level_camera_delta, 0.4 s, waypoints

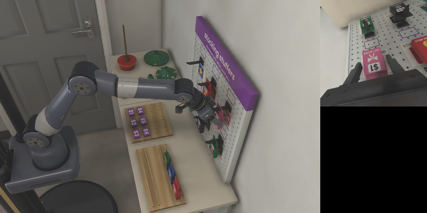R 217 844 785, 63 76 15, -24 0 97, 70. Base. Camera 1177, 0 71 71, 100 0 0

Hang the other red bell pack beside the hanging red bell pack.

R495495498500500500502 B500500500
